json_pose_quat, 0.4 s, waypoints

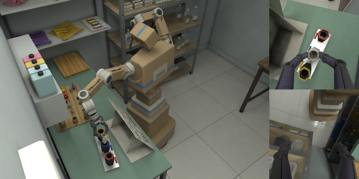R 314 -146 238, 0 0 -100, 0 100 0, 126, tips 0 -74 146, 0 74 147. L -222 742 182, -40 -2 -91, -5 100 0, 24, tips 0 18 145, 0 -22 146. Base. Camera -976 1237 1400, 50 -53 -68, -73 -68 -1
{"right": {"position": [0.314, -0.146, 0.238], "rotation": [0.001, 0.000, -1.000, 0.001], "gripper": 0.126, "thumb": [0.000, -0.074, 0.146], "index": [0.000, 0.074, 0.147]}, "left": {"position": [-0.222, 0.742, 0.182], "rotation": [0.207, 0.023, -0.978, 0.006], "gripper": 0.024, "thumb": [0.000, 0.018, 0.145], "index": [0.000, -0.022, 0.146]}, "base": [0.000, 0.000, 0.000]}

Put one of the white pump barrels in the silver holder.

{"left": {"position": [-0.222, 0.743, 0.134], "gripper": 0.009, "thumb": [0.000, 0.003, 0.140], "index": [0.000, 0.003, 0.137]}}
